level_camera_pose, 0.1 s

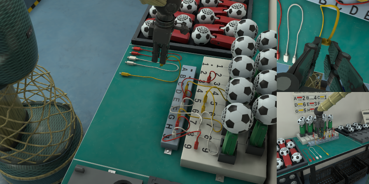R 42 750 887, -11 99 3, -28 0 -96, 17. Camera 889, -4 73 69, 100 5 0
R510688472489599503472500404017

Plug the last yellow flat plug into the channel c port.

R515688468506600498473499404009
